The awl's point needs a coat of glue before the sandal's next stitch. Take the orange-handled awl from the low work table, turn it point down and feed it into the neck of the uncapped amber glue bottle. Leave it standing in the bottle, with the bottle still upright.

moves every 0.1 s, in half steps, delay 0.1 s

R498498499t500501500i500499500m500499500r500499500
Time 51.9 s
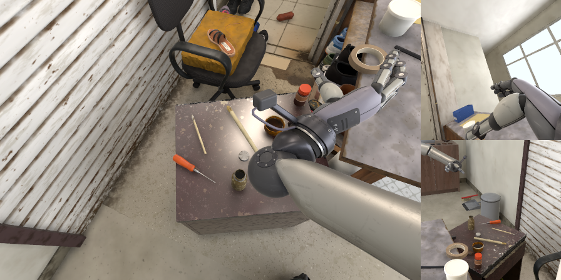C563 R547564311527513595588457481080t513490603i518589604m503590605r489590602e564542227

R488502498497496497500t500509501i500491501m500491500r500491500
R473508498493488496500t500511501i500488501m500488500r500488500
R452518499487480494500t500508501i500493501m500489500r500490500
R430528500481472492500t500505500i500496500m500495500
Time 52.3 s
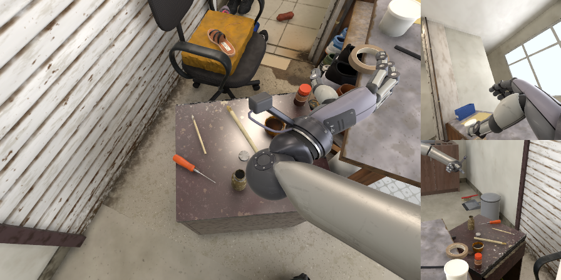C563 R544565311524515596588455485068t513499604i518579605m503580605r489580602e564542226

R415536500475466490500t500506500i500497500m500499500r500498500
R402540500473462488500t501517500i500490500m500497500e496512515
R398542499473462488500t500506500i500498500m500498500e495518519
R396544500473462488500t500496500i500502500m500499500
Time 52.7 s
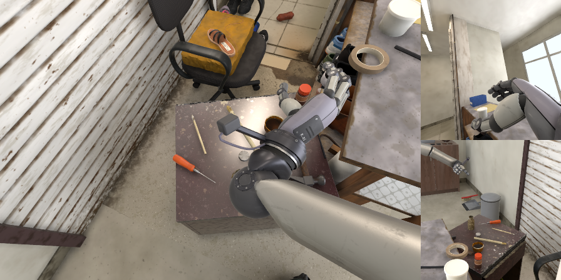C563 R529572311506528596586450509052t513509605i518572606m503576605r490577602e562543226

R395546502473462488500m500501500e488526524
R393546500473462488500e487530528
R395548502473462488500
R397548503473462488500
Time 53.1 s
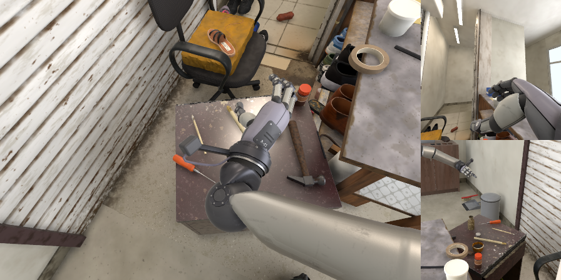C563 R511580311489543590578447535061t513502605i518576606m503576605r490577602e560548231

R398548504473460488500
R399550503473460488500
R405550502472460490500
R409552503472462490500
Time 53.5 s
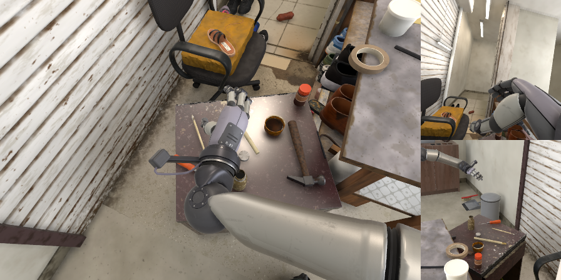C563 R493589311473558577563450559062t513502605i518576606m503576605r490577602e556554234

R417550504473462488500
R421550505473462488500
R431548505473460488500
R438548506472460490500
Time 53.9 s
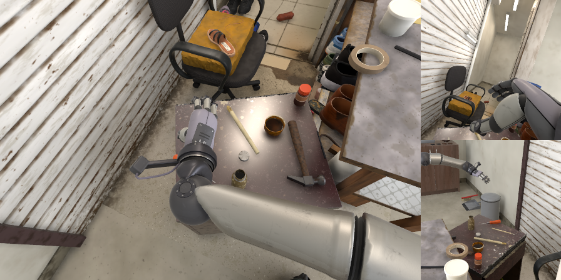C563 R478598311463571560545457578062t513502605i518576606m503576605r490577602e553561237

R450548508472462490500
R458546507473462488500
R471540507476466491500
R482532506481470492500
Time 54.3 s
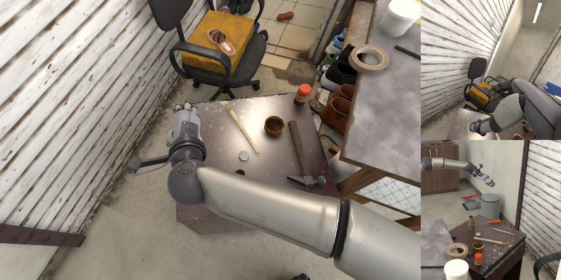C563 R469607312457582538523469592062t513502605i518576606m503576605r490577602e551569241

R492520504487480497500
R496510502
R498504499497496500500
hold
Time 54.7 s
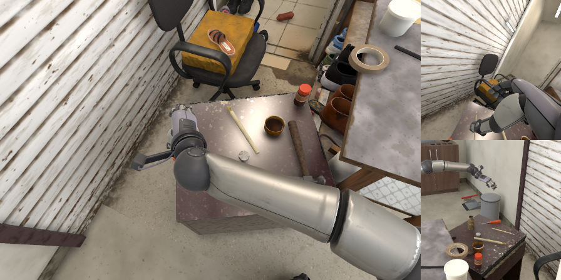C563 R468611312455585527512476596062t513502605i518576606m503576605r490577602e552573243

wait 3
R501496498
hold
R501496496
hold
hold
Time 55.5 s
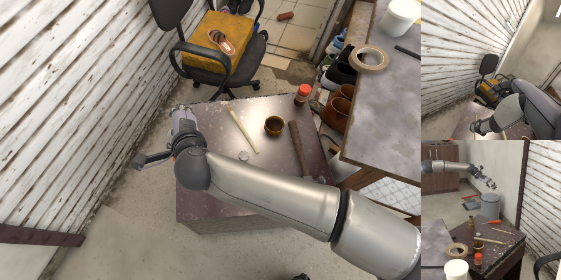C563 R468611312455585527512476596062t513502605i518576606m503576605r490577602e552573244

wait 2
R500504500e498508499
R500514500e498518499
R500528497e498530499
R500540497e500542500
